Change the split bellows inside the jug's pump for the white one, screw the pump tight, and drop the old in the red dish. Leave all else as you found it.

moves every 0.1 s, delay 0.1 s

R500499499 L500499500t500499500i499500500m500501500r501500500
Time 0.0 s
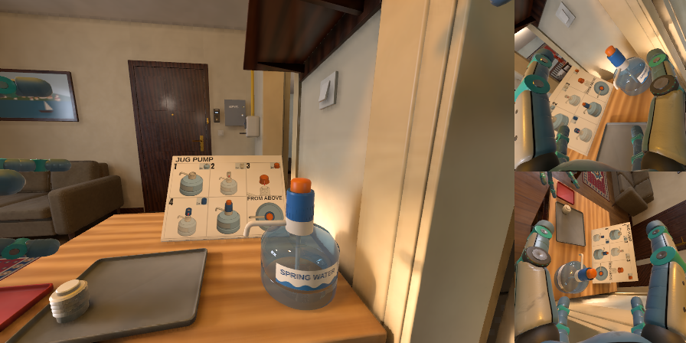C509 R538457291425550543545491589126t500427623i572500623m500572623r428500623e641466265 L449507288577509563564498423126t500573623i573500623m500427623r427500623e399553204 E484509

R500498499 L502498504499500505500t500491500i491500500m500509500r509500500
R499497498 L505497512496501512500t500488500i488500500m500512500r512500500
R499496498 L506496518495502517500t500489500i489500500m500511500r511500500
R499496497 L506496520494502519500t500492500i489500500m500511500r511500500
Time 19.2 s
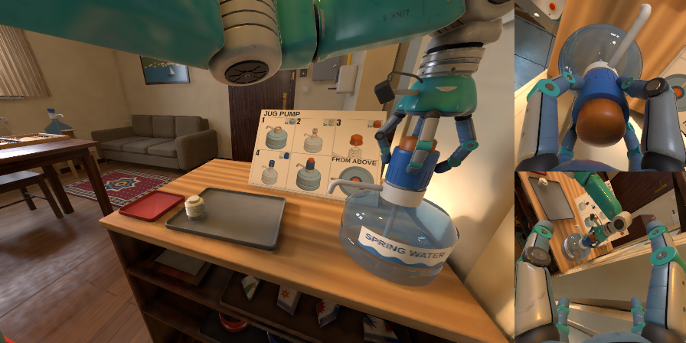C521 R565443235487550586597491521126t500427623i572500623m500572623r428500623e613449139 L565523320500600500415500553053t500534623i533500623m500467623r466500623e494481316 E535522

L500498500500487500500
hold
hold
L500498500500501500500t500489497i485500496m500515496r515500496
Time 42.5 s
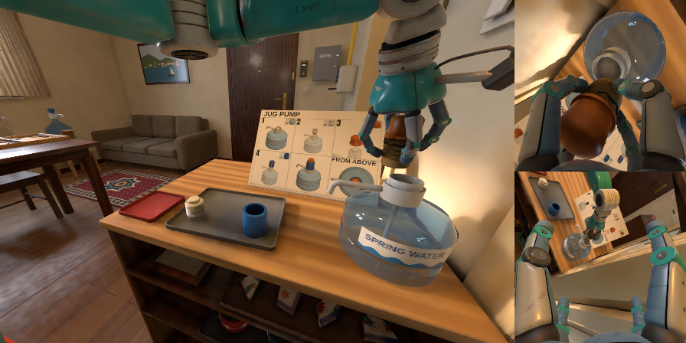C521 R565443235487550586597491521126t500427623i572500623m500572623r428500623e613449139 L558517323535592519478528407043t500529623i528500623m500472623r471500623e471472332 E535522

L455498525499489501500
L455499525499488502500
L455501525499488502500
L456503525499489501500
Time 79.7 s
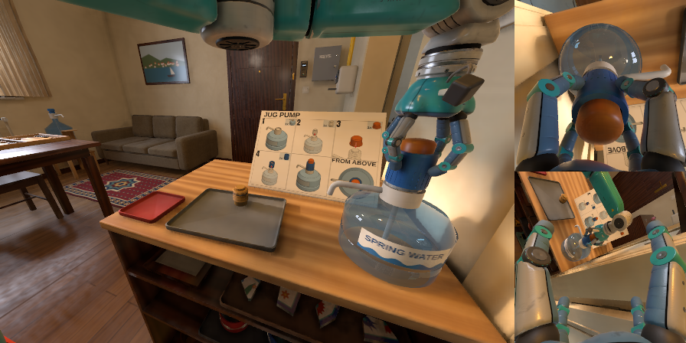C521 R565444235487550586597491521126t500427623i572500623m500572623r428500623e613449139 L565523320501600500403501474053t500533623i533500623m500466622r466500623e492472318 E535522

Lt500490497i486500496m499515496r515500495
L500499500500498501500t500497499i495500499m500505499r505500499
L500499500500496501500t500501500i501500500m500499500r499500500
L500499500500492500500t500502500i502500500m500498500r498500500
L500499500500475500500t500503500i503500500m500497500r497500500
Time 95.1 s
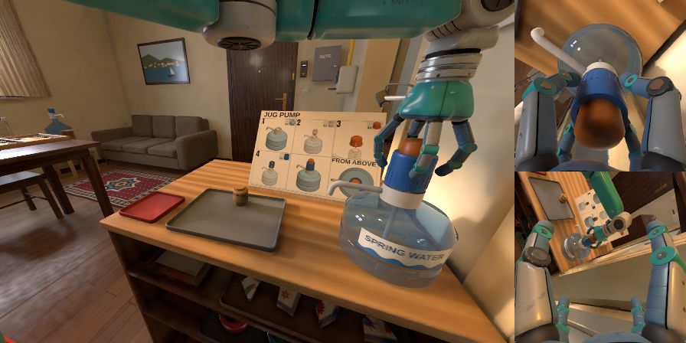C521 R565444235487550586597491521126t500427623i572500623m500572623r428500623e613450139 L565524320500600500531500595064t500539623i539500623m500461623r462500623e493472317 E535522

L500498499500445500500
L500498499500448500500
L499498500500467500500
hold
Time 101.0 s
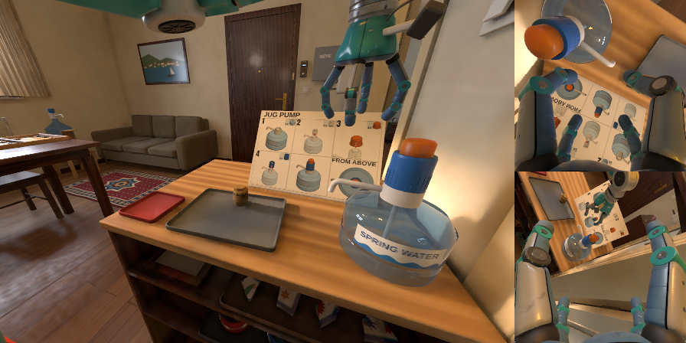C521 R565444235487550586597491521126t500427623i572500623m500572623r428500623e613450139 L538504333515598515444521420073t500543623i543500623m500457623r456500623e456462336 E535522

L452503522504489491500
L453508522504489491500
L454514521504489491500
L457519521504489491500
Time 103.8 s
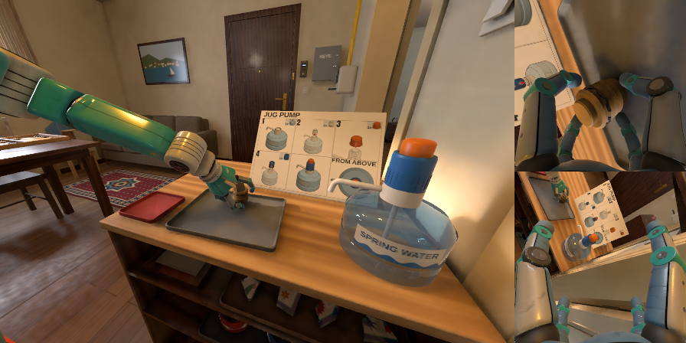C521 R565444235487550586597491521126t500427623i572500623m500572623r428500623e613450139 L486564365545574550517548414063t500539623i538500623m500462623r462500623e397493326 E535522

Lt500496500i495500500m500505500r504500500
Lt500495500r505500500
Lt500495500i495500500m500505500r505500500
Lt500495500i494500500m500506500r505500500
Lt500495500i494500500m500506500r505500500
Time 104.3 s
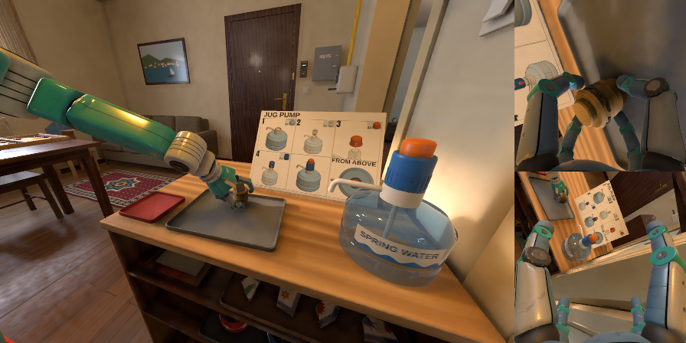C521 R565444235487550586597491521126t500427623i572500623m500572623r428500623e613450139 L486564365545574550517548414052t500533623i533500623m500467623r466500623e397493326 E535522

Lt500495500i494500500m500506500r505500500
Lt500498499i496500499m500504499r503500499
Lt500495498i491500497m500509497r509500497
Lt500491497i486500495m500514495r514500496
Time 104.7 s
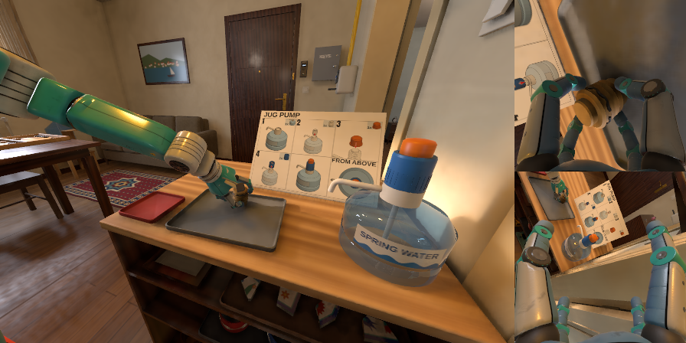C521 R565444235487550586597491521126t500427623i572500623m500572623r428500623e613450139 L486564365545574550517548414050t500532623i531500624m500469624r468500623e397493326 E535522

Li486500495m500514495r514500496
L500498499
hold
L500496500
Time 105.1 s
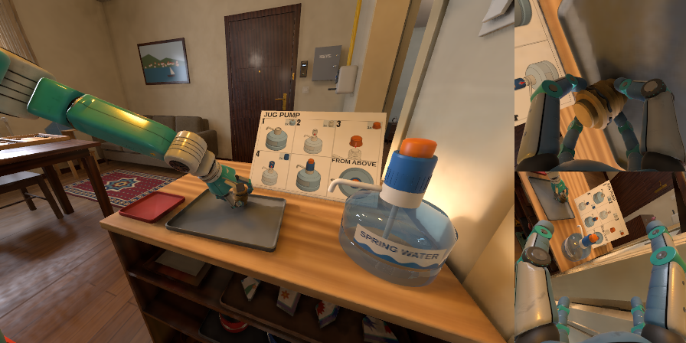C521 R565444235487550586597491521126t500427623i572500623m500572623r428500623e613450139 L486564365545574550517548414047t500531623i530500623m500470623r469500623e397493326 E535522

L500493500
L500490500
L500485500
L500482500
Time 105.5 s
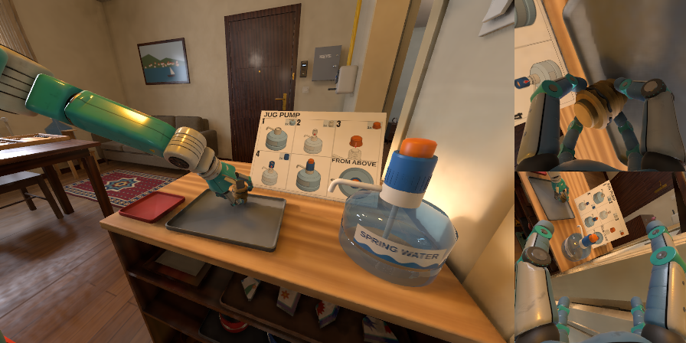C521 R565444235487550586597491521126t500427623i572500623m500572623r428500623e613450139 L486561365545574550517548414047t500531623i530500623m500470623r469500623e397491326 E535522

L500487500
L500494499
hold
hold
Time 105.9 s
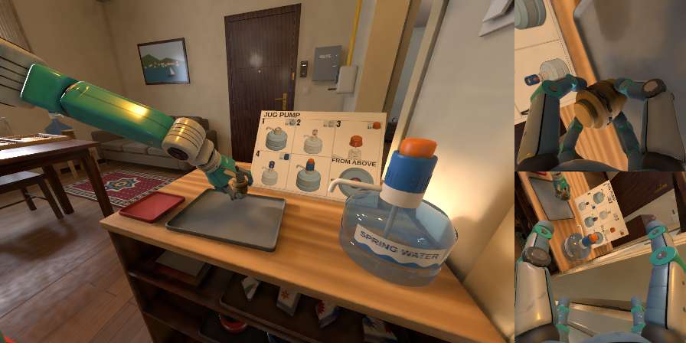C521 R565444235487550586597491521126t500427623i572500623m500572623r428500623e613450139 L486558365545574550517548414047t500531623i530500623m500470623r469500623e396489326 E535522

L487492499497492500500
L474485498495484501500
L462481497494477502500
L456480496493472503500
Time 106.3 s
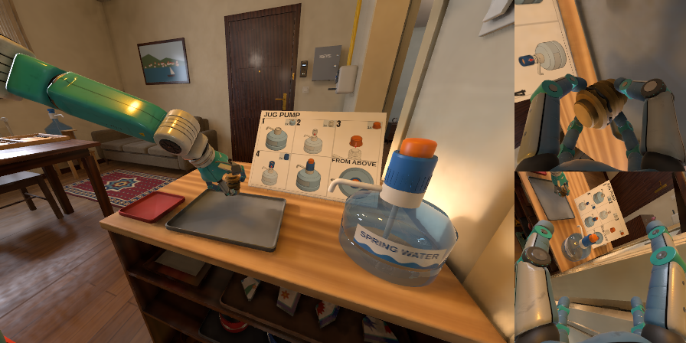C521 R565444235487550586597491521126t500427623i572500623m500572623r428500623e613450139 L476553364534578553534543416047t500531623i530500623m500470623r469500623e392484324 E535522

L453482496494470503500
L452485496496470502500
L450490496498470502500
L449494496499470502500
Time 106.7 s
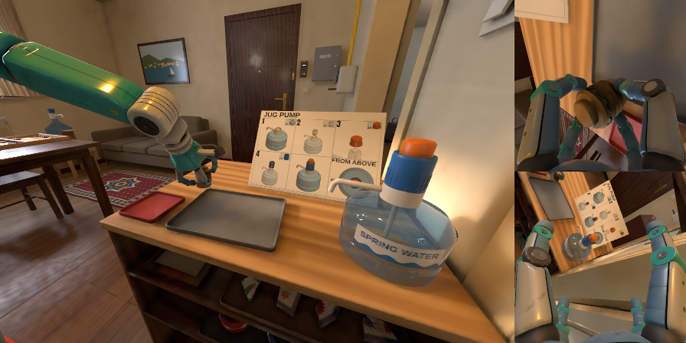C521 R565444235487550586597491521126t500427623i572500623m500572623r428500623e613450139 L454548362507582557566539436047t500531623i530500623m500470623r469500623e386475319 E535522

L450498497501470502500
L450502496502469502500
L451506496504470502500
L454508496505472502500
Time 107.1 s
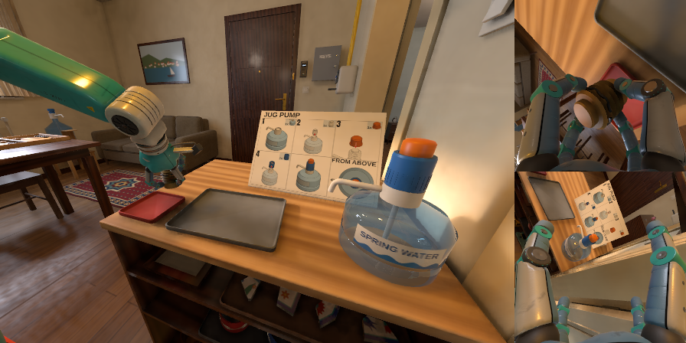C521 R565444235487550586597491521126t500427623i572500623m500572623r428500623e613450139 L432549361479580556587542472047t500531623i530500623m500470623r469500623e382471315 E535522

L463508497505478502500
L475506498504485502500
L487503499503492501500
L496500500501497500500
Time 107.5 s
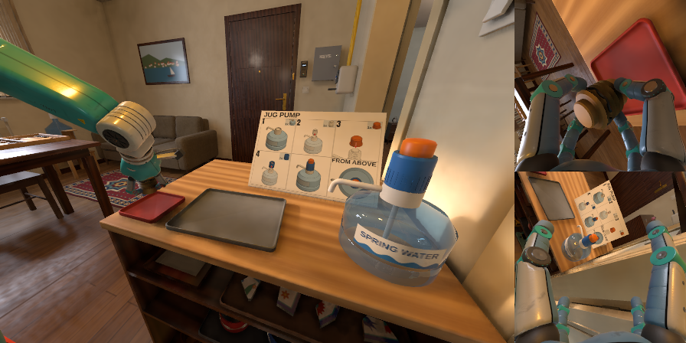C521 R565444235487550586597491521126t500427623i572500623m500572623r428500623e613450139 L421552360465577553590544496047t500531623i530500623m500470623r469500623e381472314 E535522

hold
Lt500491497i487501496r513501496
Li487501496r513501496
Li487501496r513501496
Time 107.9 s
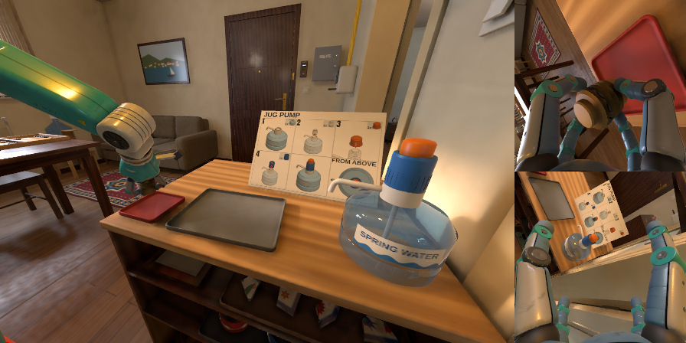C521 R565444235487550586597491521126t500427623i572500623m500572623r428500623e613450139 L420552360464577553590544497047t500531623i530500623m500470623r469500623e381472314 E535522

L500504502i487501496r513501496e503501503
L501514507i487501496r513501496
L501520510i487501496r513501496
L501520507i487501496r513501496
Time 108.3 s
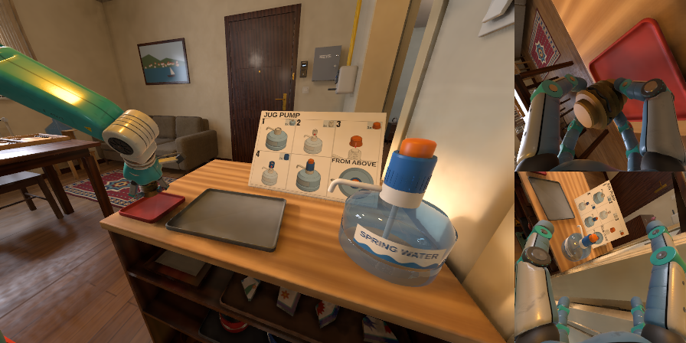C521 R565444235487550586597491521126t500427623i572500623m500572623r428500623e613450139 L421558362464577553590544497047t500531623i530500623m500470623r469500623e382476316 E535522

L500517503i487502496r513502496
L500515500i487502496r513502496
L500511500i487502496r513502496
L500505500i487502496r513502496
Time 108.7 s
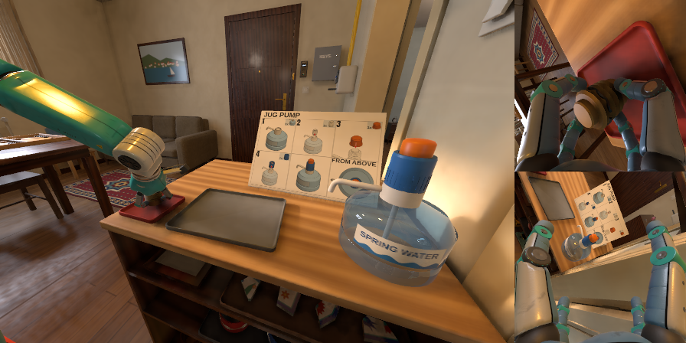C521 R565444235487550586597491521126t500427623i572500623m500572623r428500623e613450139 L421564363464577553590544497047t500531623i530500623m500470623r469500623e383481317 E535522

Li487502496r513502496
Li489502496m499510497r512502496
Li490502497r511502497
Lt500496499i495501499m500504499r506501499
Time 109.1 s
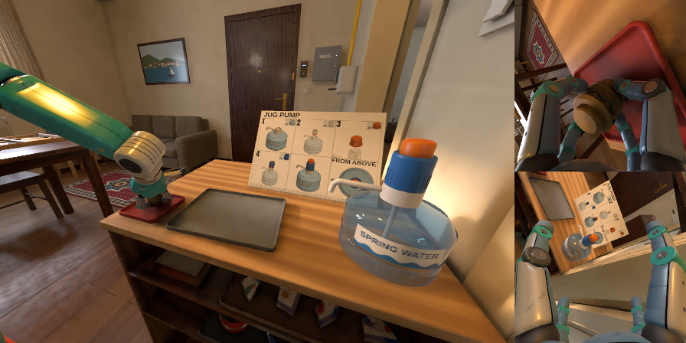C521 R565444235487550586597491521126t500427623i572500623m500572623r428500623e613450139 L421565363464577553590544497044t500530622i528500622m500473622r471500622e384482317 E535522

Lt500501500i500500501m500501500r500500501
Lt500502500i501500500m500499500r499500500
Lt500503500i503500500m500497500r497500500
Lt500503500i504500499m500496500r496500499
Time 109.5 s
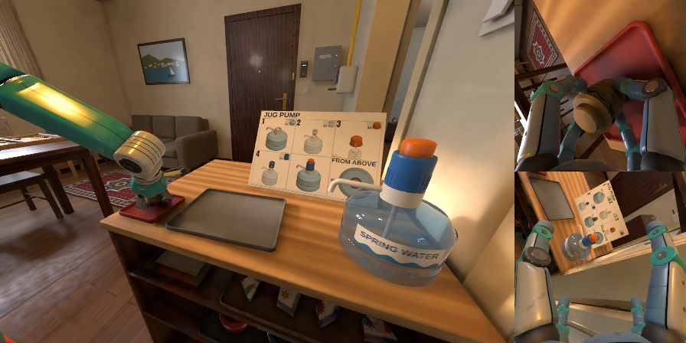C521 R565444235487550586597491521126t500427623i572500623m500572623r428500623e613450139 L421565363464577553590544497048t500532623i530500623m500471622r469500623e384482317 E535522

Lt500507500i510500500m500491500r492500500
Lt500507500m500491500r492500500
Li507500500m500492500
Li504500500
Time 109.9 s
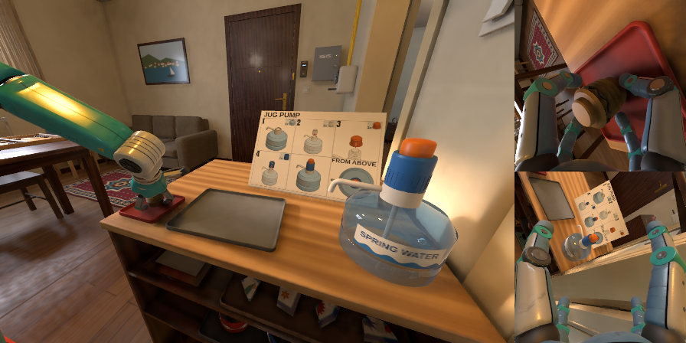C521 R565444235487550586597491521126t500427623i572500623m500572623r428500623e613450139 L421565364464577553590544497062t500539623i538500623m500463623r462500623e384482317 E535522

hold
L501492497
L504482493
L507473490
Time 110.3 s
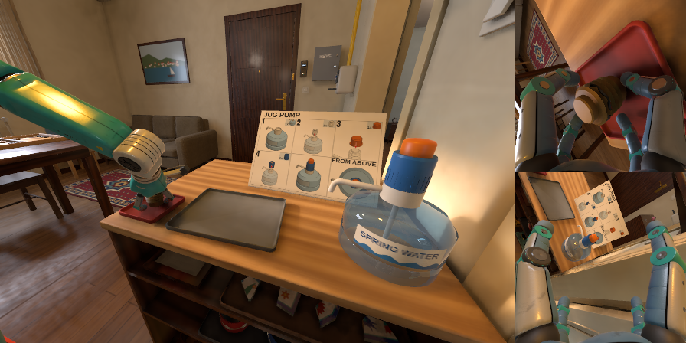C521 R565444235487550586597491521126t500427623i572500623m500572623r428500623e613450139 L421562362464577553590544497066t500540623i540500623m500460622r460500623e383480317 E535522

L508469488
L509465492
L511459498501500500500
L513455503502500501500
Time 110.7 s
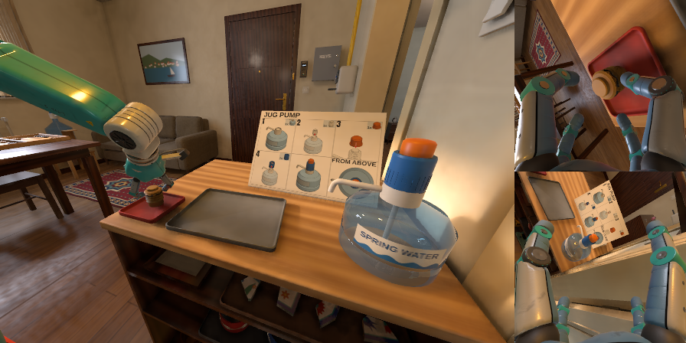C521 R565444235487550586597491521126t500427623i572500623m500572623r428500623e613450139 L426547359464576554590544497067t500540623i540500623m500460622r460500623e383472316 E535522

L515453505
L517453506502500501500
L518454506502500502500
L515461505
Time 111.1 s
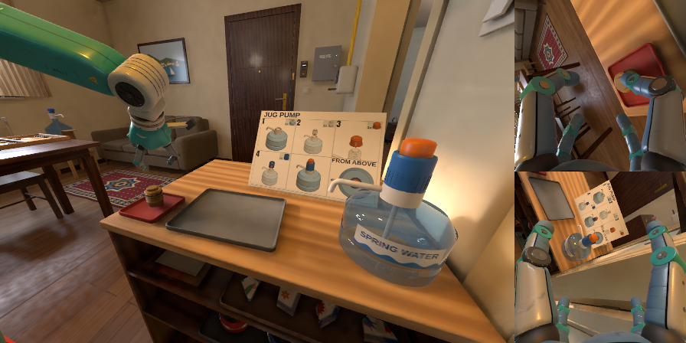C521 R565444235487550586597491521126t500427623i572500623m500572623r428500623e613450139 L433528361463574556589546498067t500540623i540500623m500460622r460500623e384467317 E535522

L511471504501499501500
L506482502
L503491501501500500500
hold
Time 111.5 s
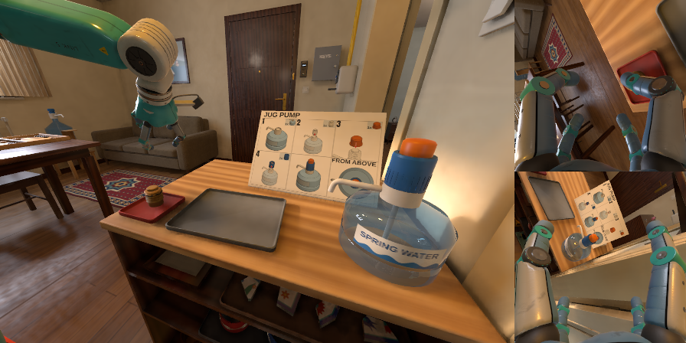C521 R565444235487550586597491521126t500427623i572500623m500572623r428500623e613450139 L436520362462573556588547499067t500540623i540500623m500460622r460500623e386466318 E535522

hold
hold
hold
hold
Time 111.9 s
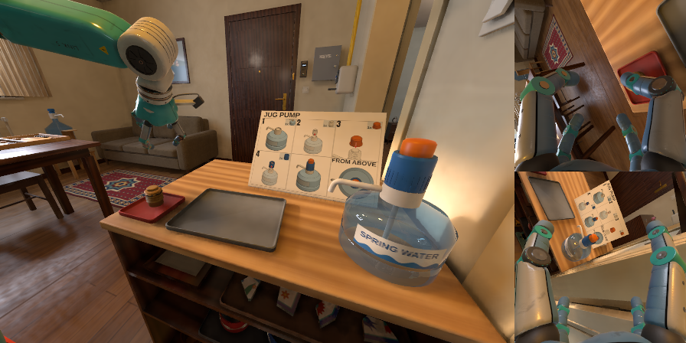C521 R565444235487550586597491521126t500427623i572500623m500572623r428500623e613450139 L436520362462573557588547499067t500540623i540500623m500460622r460500623e386466318 E535522

hold
hold
hold
hold
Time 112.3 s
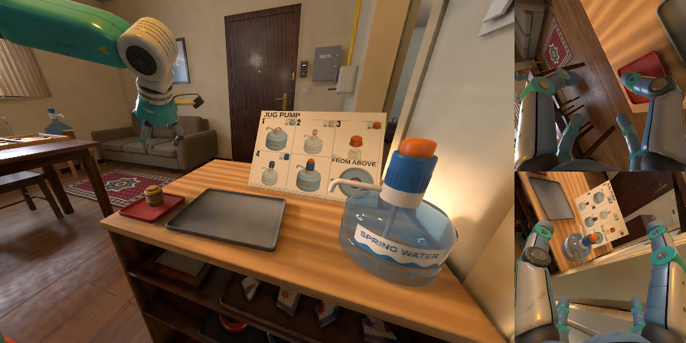C521 R565444235487550586597491521126t500427623i572500623m500572623r428500623e613450139 L436520362462573557588547499067t500540623i540500623m500460622r460500623e386466318 E535522

done
